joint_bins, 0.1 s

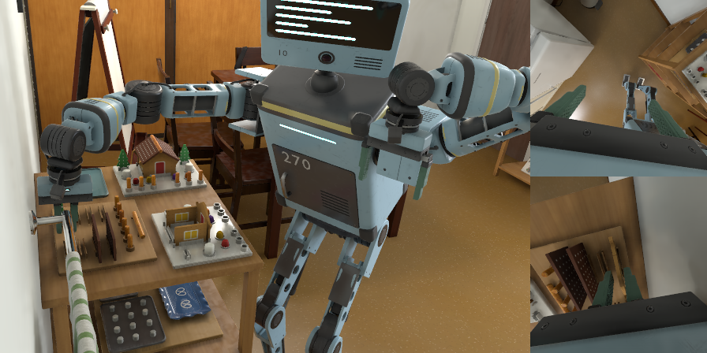R joints 121 29 -99 51 95 -86 -37, 670 -306 83, 4 -3 -100, 86 -51 5, 20. L joints 22 126 34 126 -44 89 -132, 316 295 290, 0 0 -100, 0 -100 0, 110. Torso joints 419. Base. Camera 1252 622 740, -75 -51 -43, -59 80 8

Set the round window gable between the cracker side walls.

128 128 128 128 128 128 128 16 128 128 128 128 128 128 128 255 128 128 128 128
